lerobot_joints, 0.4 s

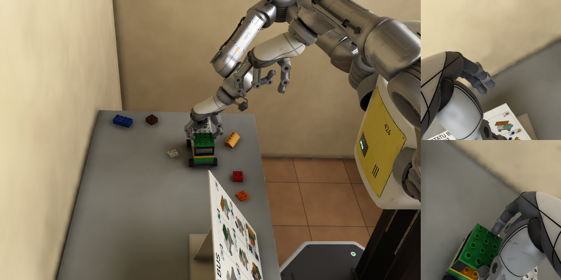R joints 81 76 -86 118 -121 53 -108, 565 -225 108, -1 8 -100, 100 7 0, 34, tips 14 16 125, 17 84 126, 7 48 68, -11 47 61. L joints 146 54 -98 103 -71 82 -98, 456 21 479, 0 0 -100, -99 -15 0, 75, tips 11 -5 133, 26 -97 135, 7 -96 135, -11 -43 71. Torso joints 615. Base. Camera 641 878 1076, -7 -75 -66, -100 4 6
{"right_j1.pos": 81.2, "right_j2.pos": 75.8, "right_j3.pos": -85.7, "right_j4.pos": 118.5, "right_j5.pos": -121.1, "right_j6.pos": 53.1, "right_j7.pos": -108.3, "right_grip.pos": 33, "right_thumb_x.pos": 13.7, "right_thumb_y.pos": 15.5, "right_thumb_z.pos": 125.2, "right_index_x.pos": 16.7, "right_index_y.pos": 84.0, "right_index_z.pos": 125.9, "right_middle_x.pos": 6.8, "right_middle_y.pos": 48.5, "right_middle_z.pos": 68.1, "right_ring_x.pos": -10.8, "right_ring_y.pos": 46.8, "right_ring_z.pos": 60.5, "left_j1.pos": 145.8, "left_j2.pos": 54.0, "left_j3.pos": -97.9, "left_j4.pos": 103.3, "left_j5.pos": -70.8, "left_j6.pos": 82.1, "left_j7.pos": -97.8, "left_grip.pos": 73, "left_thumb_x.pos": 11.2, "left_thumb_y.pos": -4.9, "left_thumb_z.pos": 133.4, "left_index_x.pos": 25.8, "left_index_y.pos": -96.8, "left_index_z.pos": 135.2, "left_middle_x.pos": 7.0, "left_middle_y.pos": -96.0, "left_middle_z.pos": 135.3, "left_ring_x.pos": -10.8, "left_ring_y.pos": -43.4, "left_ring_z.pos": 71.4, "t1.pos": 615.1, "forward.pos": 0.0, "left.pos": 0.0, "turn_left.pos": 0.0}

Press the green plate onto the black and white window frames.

{"right_j1.pos": 81.1, "right_j2.pos": 75.8, "right_j3.pos": -85.7, "right_j4.pos": 118.2, "right_j5.pos": -120.6, "right_j6.pos": 53.0, "right_j7.pos": -108.8, "right_grip.pos": 19, "right_thumb_x.pos": 13.7, "right_thumb_y.pos": 25.5, "right_thumb_z.pos": 124.3, "right_index_x.pos": 17.3, "right_index_y.pos": 76.7, "right_index_z.pos": 125.7, "right_middle_x.pos": 6.8, "right_middle_y.pos": 48.6, "right_middle_z.pos": 68.7, "right_ring_x.pos": -10.8, "right_ring_y.pos": 46.8, "right_ring_z.pos": 60.4, "left_j1.pos": 145.7, "left_j2.pos": 53.9, "left_j3.pos": -97.9, "left_j4.pos": 103.0, "left_j5.pos": -70.8, "left_j6.pos": 82.2, "left_j7.pos": -98.1, "left_grip.pos": 73, "left_thumb_x.pos": 11.1, "left_thumb_y.pos": -5.9, "left_thumb_z.pos": 133.4, "left_index_x.pos": 25.8, "left_index_y.pos": -97.2, "left_index_z.pos": 135.2, "left_middle_x.pos": 7.1, "left_middle_y.pos": -95.7, "left_middle_z.pos": 134.9, "left_ring_x.pos": -10.8, "left_ring_y.pos": -43.2, "left_ring_z.pos": 71.2, "t1.pos": 614.1, "forward.pos": -0.1, "left.pos": 0.0, "turn_left.pos": 0.0}
